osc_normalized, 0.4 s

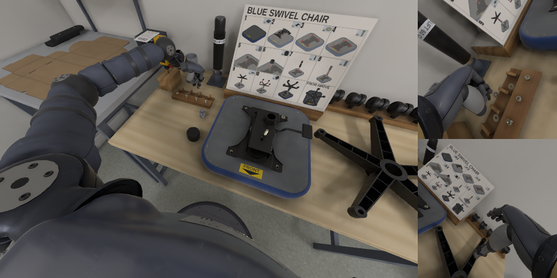R 510 -386 276, 33 12 -94, 88 32 35, 94, tips 15 -8 124, 21 101 125, 4 101 125, -13 102 122, -27 99 105. L 652 288 40, 2 -2 -100, -81 59 -3, 0, tips 21 -44 81, 17 -48 125, 6 -44 74, -10 -40 66, -22 -39 60. Base. Head 21 57. Camera 116 25 472, 51 20 -84, 36 -93 0

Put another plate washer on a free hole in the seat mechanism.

[0.000, 0.000, 0.000, 0.000, 0.000, 0.000, -0.96, 0.000, 0.000, 0.000, 0.000, 0.000, 0.000, 0.000, 0.000, 0.000, 0.000, 0.000, 0.000, 0.000, 0.000, 0.000, -0.006, 0.015, -0.148, 0.000, 0.000, 0.000, 1.00, 0.000, 0.000, 0.000, 0.000, 0.000, 0.000, 0.000, 0.000, 0.000, 0.000, 0.000, 0.000, 0.000, 0.000, 0.000, 0.000, 0.000, 0.000, 0.000, 0.000]
